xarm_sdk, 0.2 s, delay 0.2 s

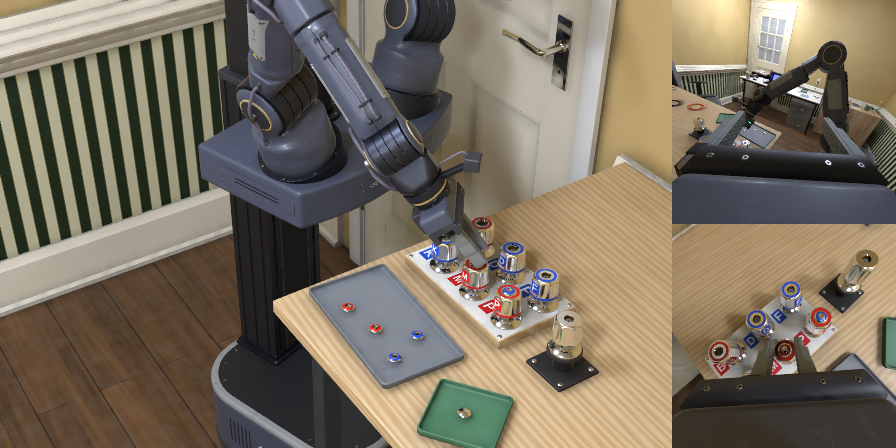R 518 -246 98, 49 33 -81, 55 -83 0, 28. L 308 32 390, 6 -100 -7, -99 -7 13, 110. Camera 1257 -1406 1145, -54 60 -59, 76 65 -2
right.set_servo_cartesian([517.8, -245.8, 98.3, -179.9, -36.2, 33.6])
right.set_gripper_position(215)
left.set_servo_cartesian([307.8, 32.0, 390.0, 119.1, -81.7, -25.4])
left.set_gripper_position(850)

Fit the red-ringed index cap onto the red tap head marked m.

right.set_servo_cartesian([518.0, -246.2, 107.6, -180.0, -18.1, 33.8])
right.set_gripper_position(0)
left.set_servo_cartesian([307.9, 33.0, 389.9, 119.0, -81.7, -25.4])
